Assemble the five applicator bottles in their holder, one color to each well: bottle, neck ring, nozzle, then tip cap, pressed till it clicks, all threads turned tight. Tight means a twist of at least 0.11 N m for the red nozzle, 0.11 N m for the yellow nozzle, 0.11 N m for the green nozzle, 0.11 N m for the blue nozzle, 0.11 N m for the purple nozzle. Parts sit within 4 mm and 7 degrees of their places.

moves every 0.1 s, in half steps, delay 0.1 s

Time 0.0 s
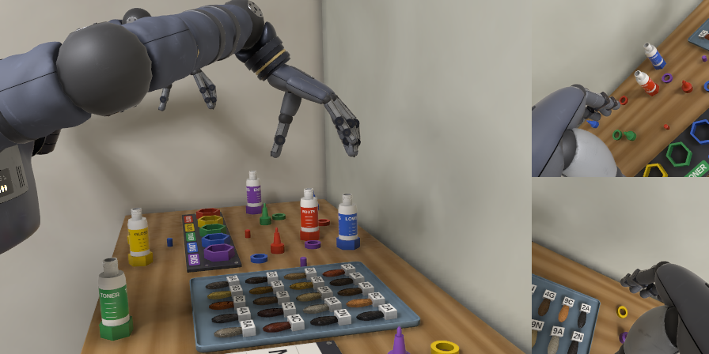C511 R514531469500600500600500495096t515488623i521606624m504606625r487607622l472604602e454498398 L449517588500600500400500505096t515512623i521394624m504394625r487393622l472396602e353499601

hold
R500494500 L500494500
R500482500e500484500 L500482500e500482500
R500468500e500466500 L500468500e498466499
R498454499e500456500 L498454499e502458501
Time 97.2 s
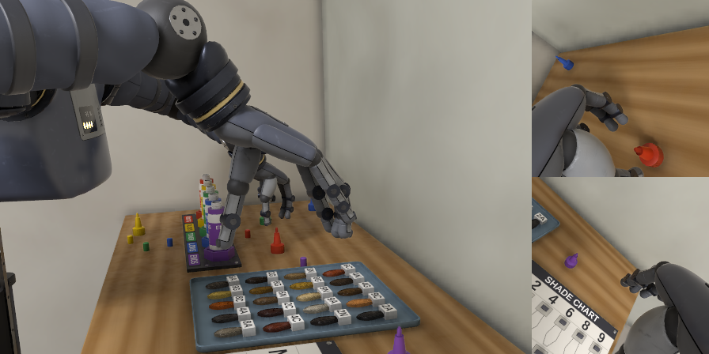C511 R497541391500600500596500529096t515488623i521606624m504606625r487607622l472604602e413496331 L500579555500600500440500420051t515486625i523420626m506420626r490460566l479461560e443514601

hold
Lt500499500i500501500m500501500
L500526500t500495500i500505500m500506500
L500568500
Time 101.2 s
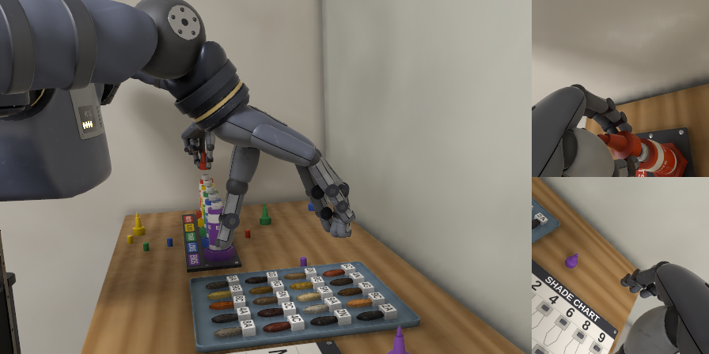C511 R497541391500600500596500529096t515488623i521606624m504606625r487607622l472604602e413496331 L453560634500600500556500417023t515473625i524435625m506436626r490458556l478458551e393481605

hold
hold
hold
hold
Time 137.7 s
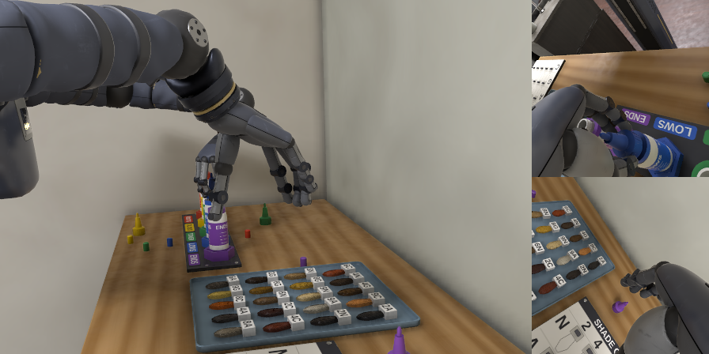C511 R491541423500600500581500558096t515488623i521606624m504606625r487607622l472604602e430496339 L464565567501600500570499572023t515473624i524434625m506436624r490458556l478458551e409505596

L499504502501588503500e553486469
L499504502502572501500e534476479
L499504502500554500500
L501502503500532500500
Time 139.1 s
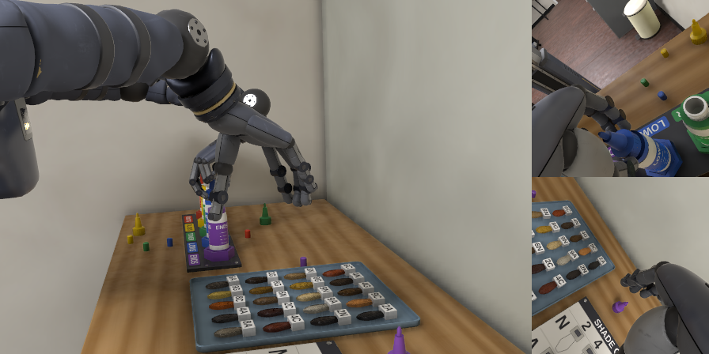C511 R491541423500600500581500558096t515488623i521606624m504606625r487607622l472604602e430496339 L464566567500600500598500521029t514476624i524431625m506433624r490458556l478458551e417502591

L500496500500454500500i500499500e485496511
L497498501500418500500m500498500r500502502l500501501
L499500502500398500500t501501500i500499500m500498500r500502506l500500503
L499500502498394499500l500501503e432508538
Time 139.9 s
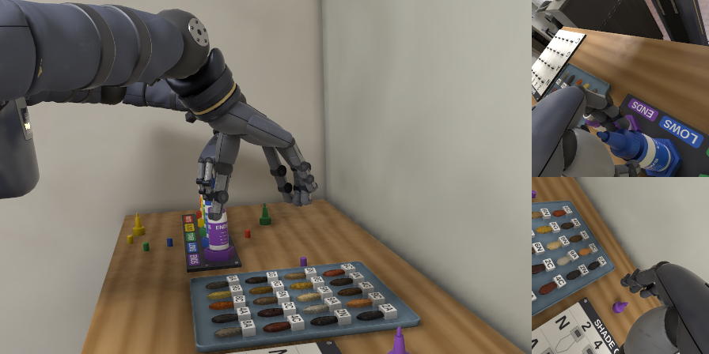C511 R491541423500600500581500558096t515488623i521606624m504606625r487607622l472604602e430495339 L464566567499600501513499599036t515479624i524428625m506427625r490460563l479461557e393503603

L500500500499394497500r500500502l500500502
L498498499501398498500r500500502l500500501
L498500499501408498500
L499500497499420497500r500500501
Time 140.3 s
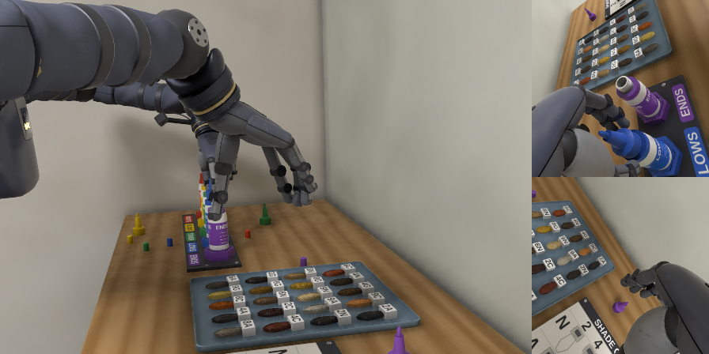C511 R491541423500600500581500558096t515488623i521606624m504606625r487607622l472604602e430496339 L464566567499600501440499580036t515479624i524428625m506427625r490460565l479461560e376500607

L501498498498426499500
L501500498500430500500
L499500497500432500500
L498500499500432500500
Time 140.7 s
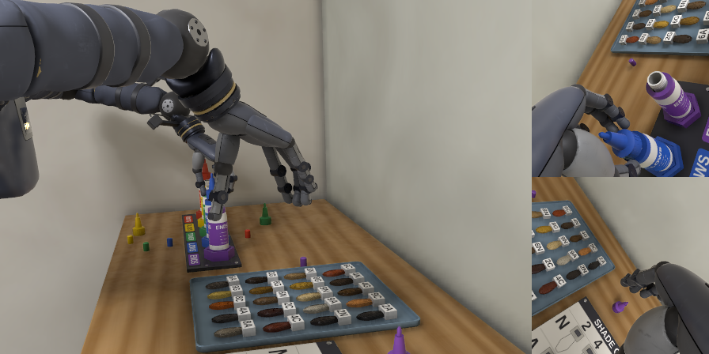C511 R491541423500600500581500558096t515488623i521606624m504606625r487607622l472604602e430496339 L464566567500600500407499538036t515479624i524428625m506427625r490460566l479461560e370499607

L500500500500430500500
L502500501500424500500
L504498501500418500500
L502498501500408500500e563512492
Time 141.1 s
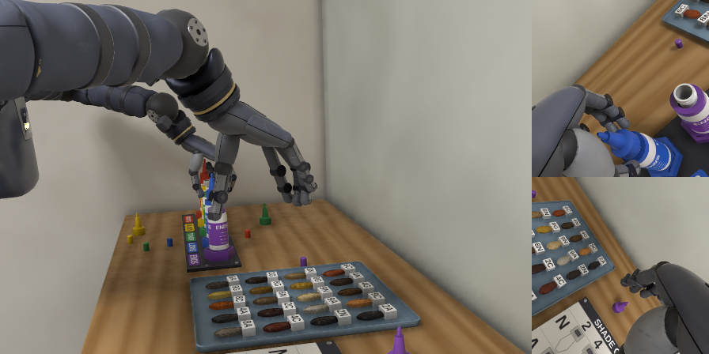C511 R491541423500600500581500558096t515488623i521606624m504606625r487607622l472604602e430496339 L464566567499600500401499485036t515479624i524428625m506427625r490460566l479461560e374501607

L502500501501398498500
L502500501502392501500e602514480
L500500500502392501500
L502498501502402501500
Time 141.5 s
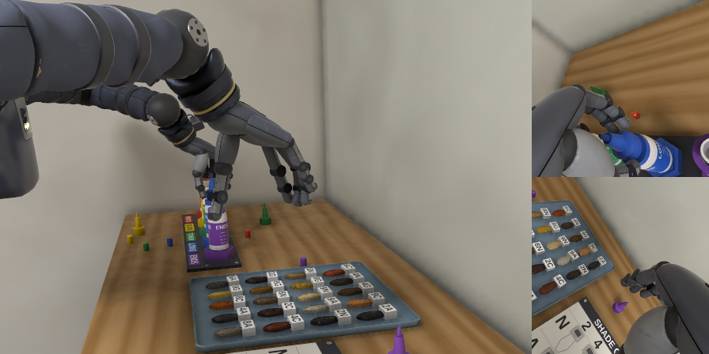C511 R491541423500600500581500558096t515488623i521606624m504606625r487607622l472604602e430496339 L464566567500600499438500422036t515479624i524428625m506427625r490460566l479461560e393505603

L501502498499414502500e576514469
L498502499499432502500e563500471
L498500499501450503500e547484479
L500498500501472503500
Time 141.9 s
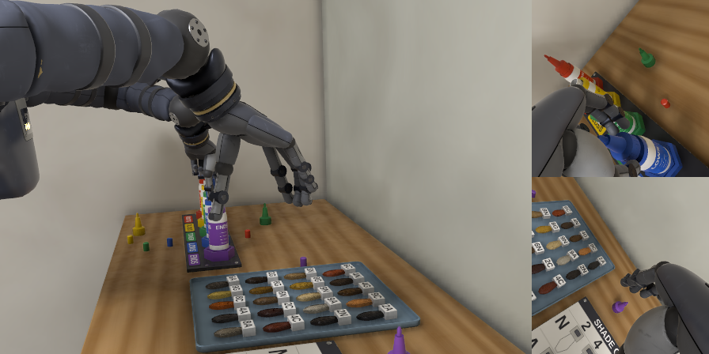C511 R491541423500600500581500558096t515488623i521606624m504606625r487607622l472604602e430496339 L464566567501600500491500400036t515479624i524428625m506427625r490460566l479461560e406505598

hold
L500500500500498500500
hold
hold
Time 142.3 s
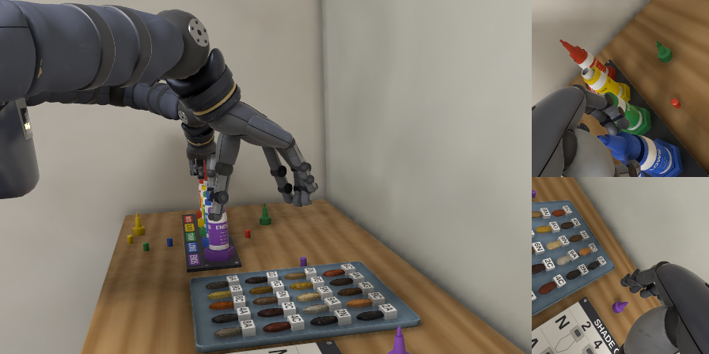C511 R491541423500600500581500558096t515488623i521606624m504606625r487607622l472604602e430496339 L464566567500600500500500400036t515479624i524428625m506427625r490460566l479461560e408505597

Lt500498501i500502501m500504500
Lt500496501i500504501m500505500
Lt500496500i500505500m500505500
Lt500495500i500507500m500505500
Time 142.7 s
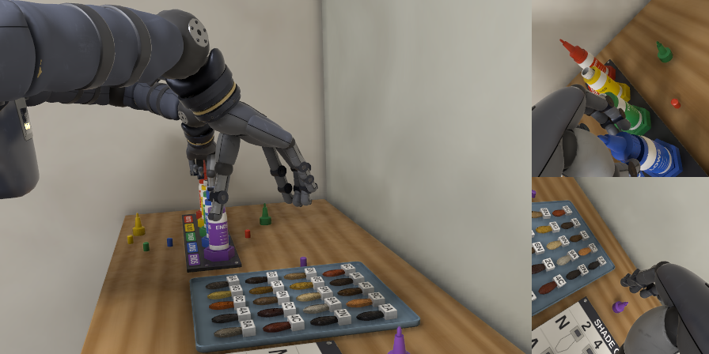C511 R491541423500600500581500558096t515488623i521606624m504606625r487607622l472604602e430496339 L464566567500600500500500400029t515476625i524431626m506432625r490460566l479461560e408505597

Lt500495500i500507500m500505500
Lt499500500i500506500m500501500
Lt500496499i500502499m500502499
Lt501488497i499504498m500505498r500500498l500500499
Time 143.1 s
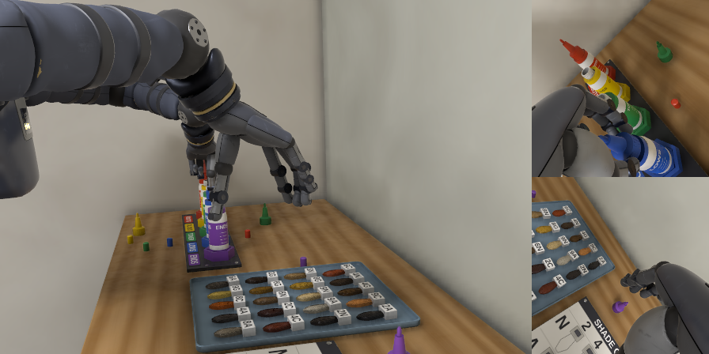C511 R491541423500600500581500558096t515488623i521606624m504606625r487607622l472604602e430496339 L464566567500600500500500400026t515476625i524436626m506434626r490460566l479461560e408505597

Lt502480495i499507498m500508497r500500497l501500497
Li499508498
L498500499500504500500i499509497m500509497r500500497l501499497
L499500502500540500500i498510497r500500497l501500497e472482517
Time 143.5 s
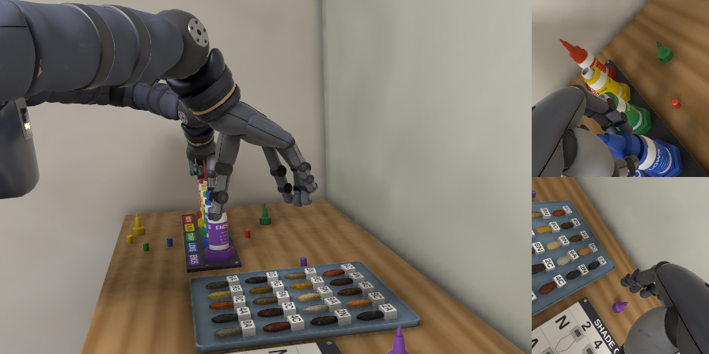C511 R491541423500600500581500558096t515488623i521606624m504606625r487607622l472604602e430496339 L464566567500600500499500400023t515473624i524436626m506434625r490460563l479461556e408505597

L499500502500582500500t502482495l500500498
L497502501500604500500t502481494r500500497l500500498
L497502501498608499500t501480494m500510496l500500498
L497502501500610500500r500499497l500499498e394484530
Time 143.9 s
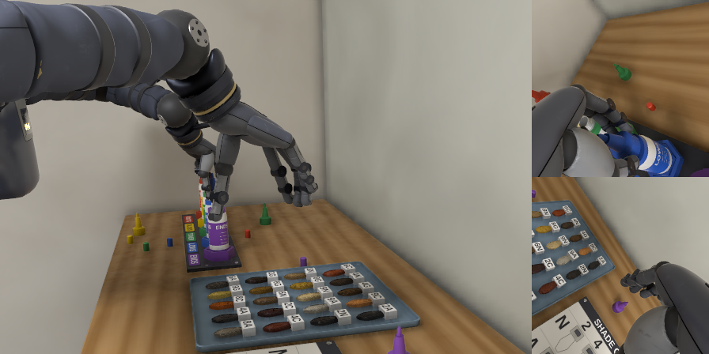C511 R491541423500600500581500558096t515488623i521606624m504606625r487607622l472604602e430496339 L464566567500600500436500424023t516473624i524436625m506435625r490460559l479460554e391501604

L500502500500610500500i498510497l500499498
L500502500500600500500
L497502501498590499500r499499499l500499499e439482508
L499502502498582499500
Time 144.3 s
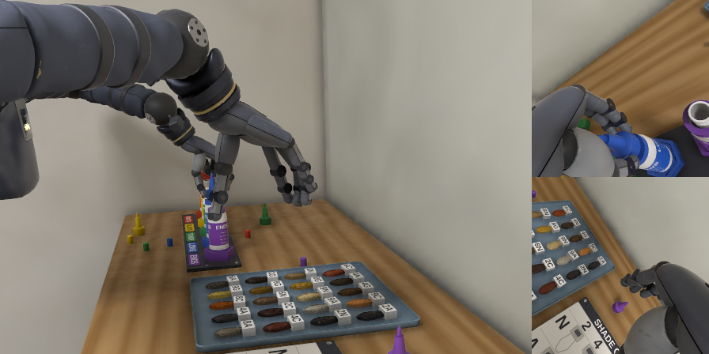C511 R491541423500600500581500558096t515488623i521606624m504606625r487607622l472604602e430496339 L464566567499600501401499488023t516473624i523436625m506435625r490459557l479459552e374497607

L499502502498574499500
L499502502498568499500r500498499l500499499
L501502503500566500500
L501502503500566500500
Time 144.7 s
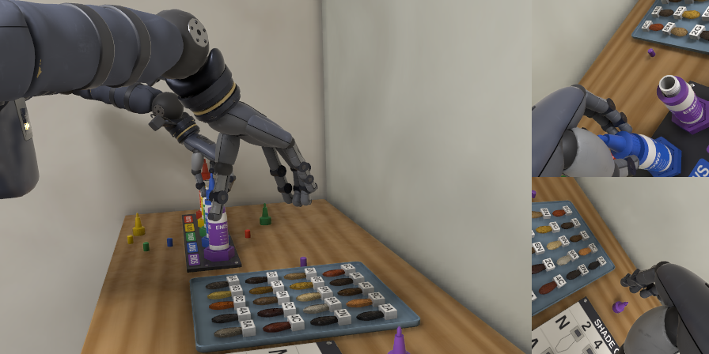C511 R491541423500600500581500558096t515488623i521606624m504606625r487607622l472604602e430496339 L464566567500600501408500539023t516473624i523436625m506435625r490457556l478458551e372496607

Re499500502 L501502503499566502500e524496499
L502502501499566502500
L502502501500576500500
L500502500500590500500e559510493
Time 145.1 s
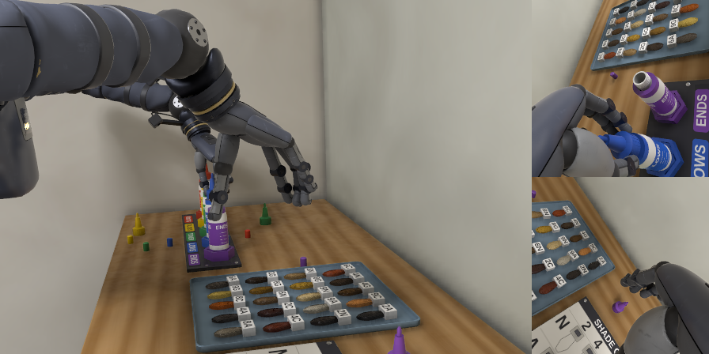C511 R491541423500600500581500558096t515488623i521606624m504606625r487607622l472604602e430496339 L464566567500600500439499579023t516473624i523436625m506435625r490457556l478458551e378496607

L500502500500600500500
L500502500500606500500e587508480
L500504500500608500500
L502502501500610500500e597504465
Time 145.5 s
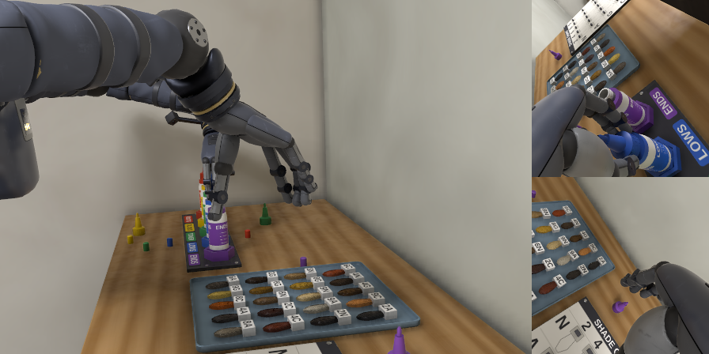C511 R491541423500600500581500558096t515488623i521606624m504606625r487607622l472604602e430496339 L464566567500600500510500599022t516473624i523436625m506435625r490457556l478458551e395498603

L502502501502610501500
L500502500502610501500e588496457
L500502500502604501500
L501502503502592501500
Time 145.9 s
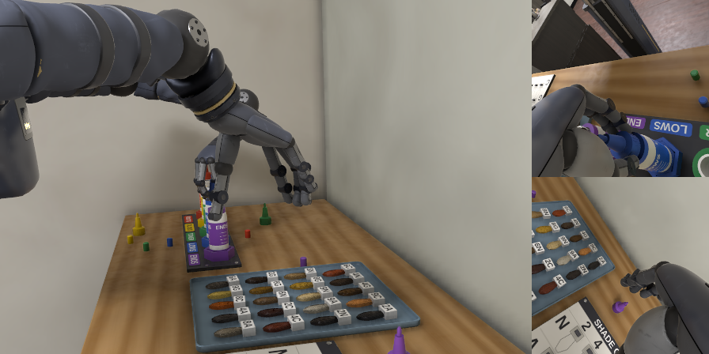C511 R491541423500600500581500558096t515488623i521606624m504606625r487607622l472604602e430495339 L464566567500600499578501562022t516473624i523436625m506435625r490457556l478458551e413498595

L499502502503576499500
L499502502503558499500e528488483
L499502502502538501500
L502502501502516501500
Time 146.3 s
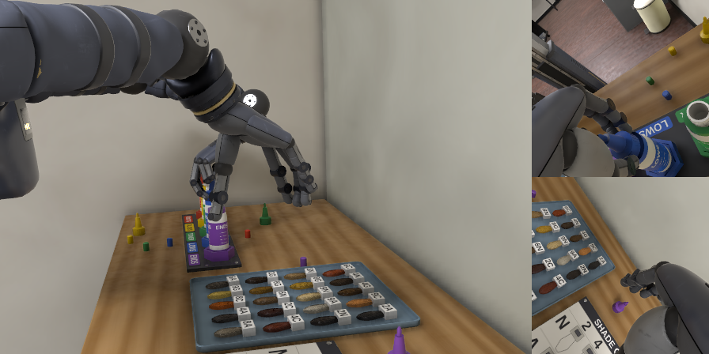C511 R491541423500600500581500558096t515488623i521606624m504606625r487607622l472604602e430496339 L464566567500600499597500523022t516473624i523436625m506435625r490457556l478458551e418497591

hold
hold
Lt500485496i499508498m500507498
Lt500495499i500503499m500502499
L502504501t500501500i500499500m500499500
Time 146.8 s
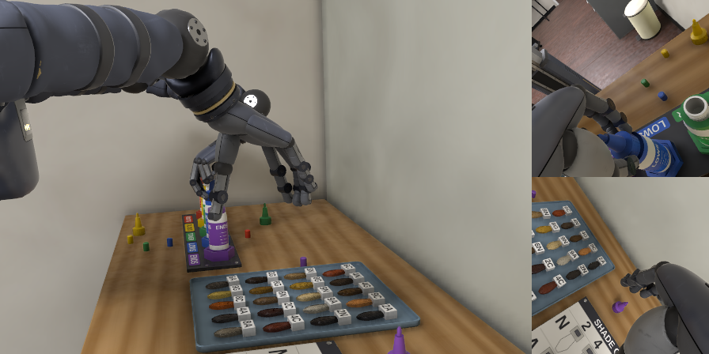C511 R491541423500600500581500558096t515488623i521606624m504606625r487607622l472604602e430496339 L464566567500600500598500521023t516473624i524436626m506435625r490457556l478458551e419497590

Lt500502500i500498500m500498500
L499502502500494500500t500503500i499497500m500497500
L499500502500480500500t500504500i499496500m500496500
L500500500501446498500t500505500i500493500m500494500r500502503l500502504
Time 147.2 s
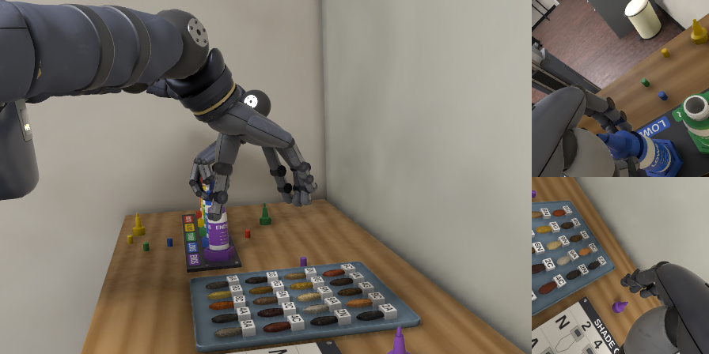C511 R491541423500600500581500558096t515488623i521606624m504606625r487607622l472604602e430496339 L464567567500600500597501524029t516476625i523433626m506431625r490457556l478458551e418497591

L500500500501412498500t500503500i500495500m500496500l500501503
L499500502500396500500r500502507l501502506e443508536
L499498502500394500500r500500504l501500503
L497498501500392500500r500500503l500500503e422494541
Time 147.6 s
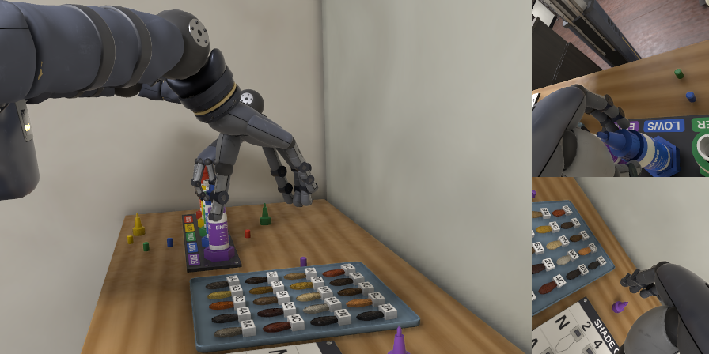C511 R491541423500600500581500558096t515488623i521606624m504606625r487607622l472604602e430496339 L464567567500600501564500577037t515479625i523427626m506427625r490459561l478460555e407499598

L498498499498392499500r500500502l500500502
L500498500499392497500r500500502
L500500500501394498500r500500502e407494528
L500498500500396500500r500500502l501500501
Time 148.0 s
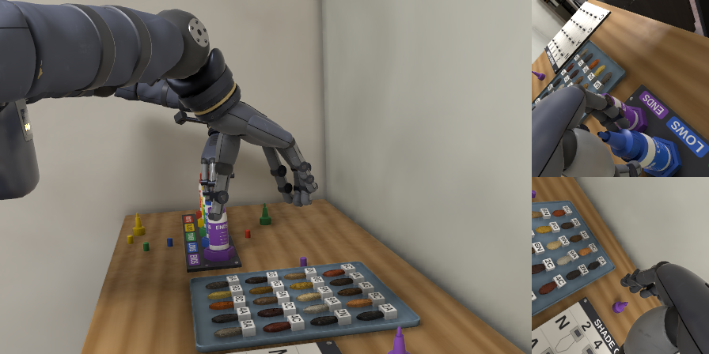C511 R491541423500600500581500558096t515488623i521606624m504606625r487607622l472604602e430496339 L464567567500600501489499599038t515480625i523427626m506427625r490459564l478460558e388498605

L500498500499398497500e421484516
L498500499499410497500r500501501
Re500500500 L499498497499426497500l500501501e457478505
L499500497500434500500
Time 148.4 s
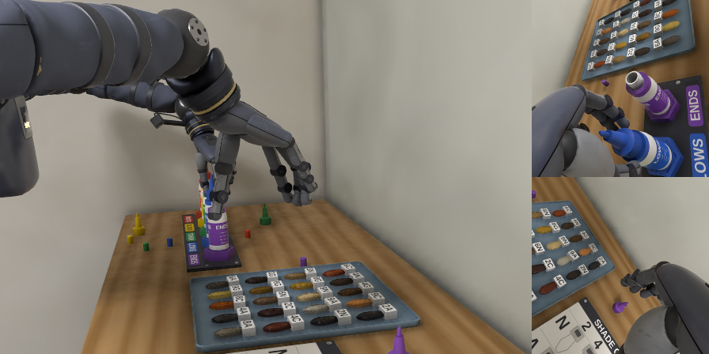C511 R491541423500600500581500558096t515488623i521606624m504606625r487607622l472604602e430495339 L464567567500600500428499569038t516480625i523427626m506427625r490460566l479460559e375494607

L501498498500438500500
L501500498500440500500
L500500500500440500500e498494499
L500500500500438500500
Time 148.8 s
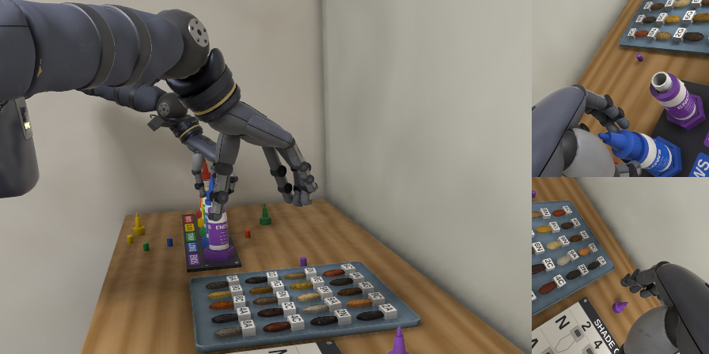C511 R491541423500600500581500558096t515488623i521606624m504606625r487607622l472604602e430496339 L464567567499600500405499530038t516480625i523427626m506427625r490460566l478461560e373492607

L500498500500432500500
L502498501500424500500
L502498501501416498500
L502500501501404498500e575504488
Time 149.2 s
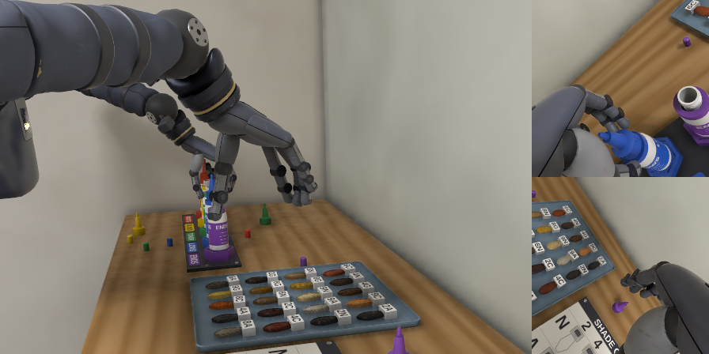C511 R491541423500600500581500558096t515488623i521606624m504606625r487607622l472604602e430496339 L464566567499600500402499478038t516480625i523427626m506427625r490460566l479461560e378494607

L502500501500396500500
L503500499500394500500e604502474
L501500498501396503500
L500500500501406503500
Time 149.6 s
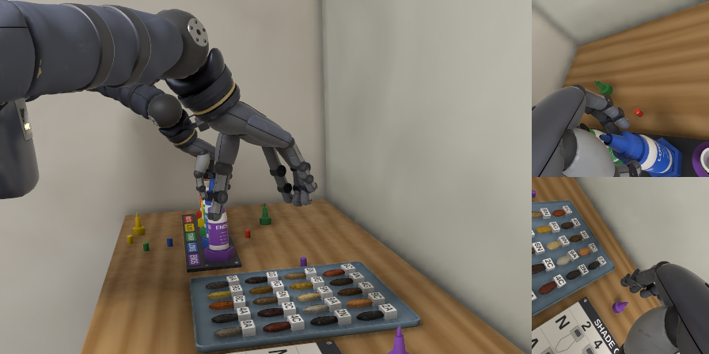C511 R491541423500600500581500558096t515488623i521606624m504606625r487607622l472604602e430496339 L464566567501600499444500417038t516480625i523427626m506427625r490460566l479461560e398495602

L500502500501420503500e570510469
L498502499499438502500
L498500499500458500500
L500500500500480500500
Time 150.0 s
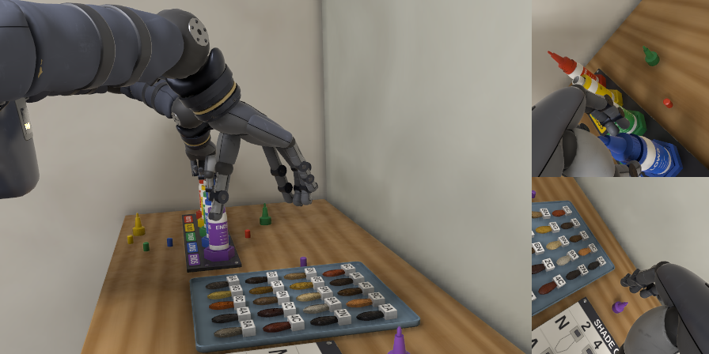C511 R491541423500600500581500558096t515488623i521606624m504606625r487607622l472604602e430496339 L464566567500600500495500400038t516480625i523427626m506427625r490460566l479461560e409497597

hold
hold
Lt499497500i501503500m500503500
Lt499495500i501506500m500505500
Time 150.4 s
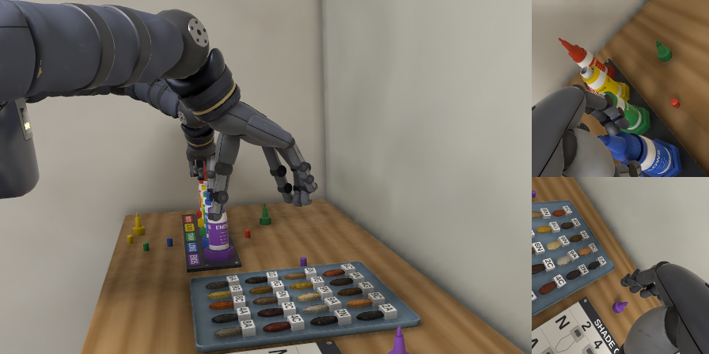C511 R491541423500600500581500558096t515488623i521606624m504606625r487607622l472604602e430496339 L464566567500600500500500400036t515479625i523428626m506427625r490460566l479461560e409498596

Lt500495500i500506500m500505500
Lt500495500i500506500m500505500
Lt500495500i500506500m500505500
Lt500500499i500502500m500505500
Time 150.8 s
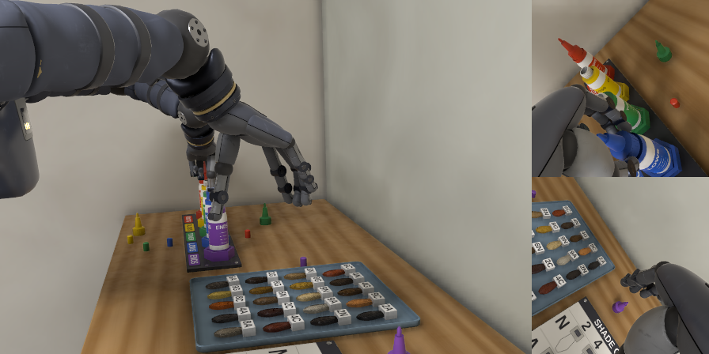C511 R491541423500600500581500558096t515488623i521606624m504606625r487607622l472604602e430496339 L464566567500600500499500400026t515475625i524434626m506433626r490460566l479461560e409498596

Lt500493498i499503499m500502499
Lt501485496i499506498m500504498r500500497l501499498
L498500499500502500500t502478494i499509497m500507496
L500500500500534500500m500509496r500500497l501500497
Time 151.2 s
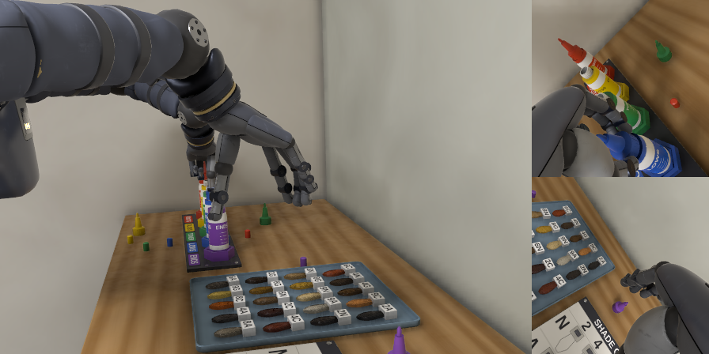C511 R491541423500600500581500558096t515488623i521606624m504606625r487607622l472604602e430496339 L464566567500600500499500400023t515473624i524435626m506434625r490460564l479460558e409498597

L499500502500576500500i498510497m500510496r500500497l500500498e448484525
L497500501500600500500r500500497l500500498
L496500500500606500500r500500497l500500498
L497500501500606500500e395490534
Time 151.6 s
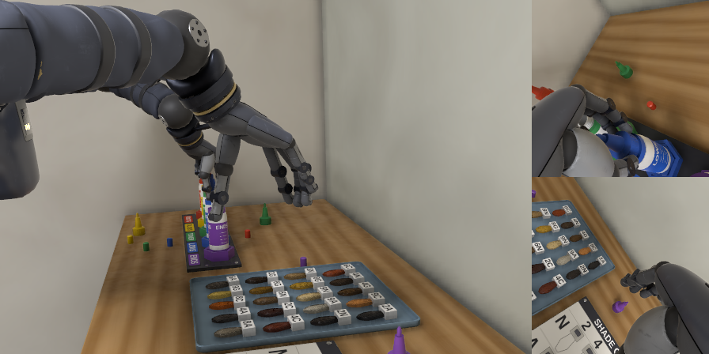C511 R491541423500600500581500558096t515488623i521606624m504606625r487607622l472604602e430496339 L464566567500600500438500421023t515473624i524436625m506434625r490460561l479460555e394495603

L499500502500606500500r500499497l501499498
L500500500498600499500
Re500502500 L500500500498592499500r500499498l500499498e432490508
L499502502498582499500
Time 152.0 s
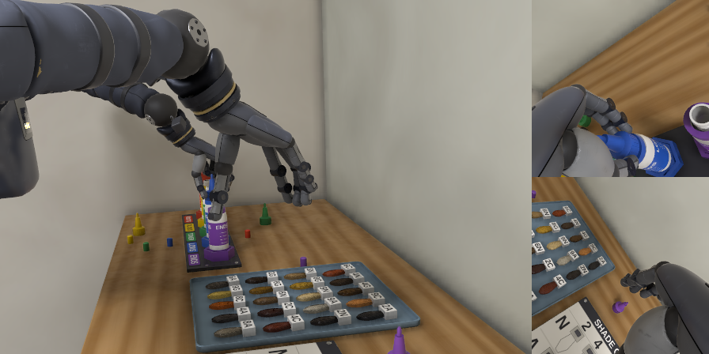C511 R491541423500600500581500558096t515488623i521606624m504606625r487607622l472604602e430496339 L464566567499600500401499483023t516473624i524436625m506434625r490459558l479459553e376493607

L499500502498572499500e474484501
L501500503498562499500r499499499l500499498
L501500503498558499500
L501500503500558500500
